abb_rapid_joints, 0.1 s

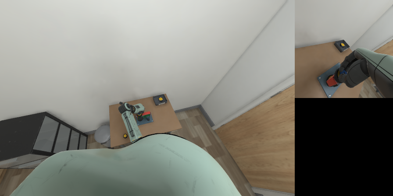R joints -52 7 95 -35 -92 73, 460 305 170, -2 1 -100, 90 -44 -2, 12, tips 20 41 147, 31 65 148, 9 78 151, -14 52 67. Torso joints 803. Base. Head 26 54. Camera 97 35 1024, 53 26 -81, 44 -90 0
MoveAbsJ [-51.7,6.9,95.2,-34.7,-92.4,73.4], vmax, fine, tool0;
g_MoveTo 11.8;
Set_thumb [20.4,40.9,147.5];
Set_index [31.1,65.4,148.1];
Set_middle [8.9,78.3,150.6];
Set_ring [-14.2,51.6,66.9];
Set_torso [803.4];
Set_base [0.0,0.0,0.0];
Set_head [25.9,54.0];

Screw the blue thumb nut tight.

MoveAbsJ [-51.5,6.6,95.6,-34.7,-93.1,73.4], vmax, fine, tool0;
g_MoveTo 0.0;
Set_thumb [29.1,79.3,128.7];
Set_index [28.0,54.3,143.0];
Set_middle [6.8,50.2,137.6];
Set_ring [-14.3,51.2,66.4];
Set_base [-0.1,0.0,0.0];
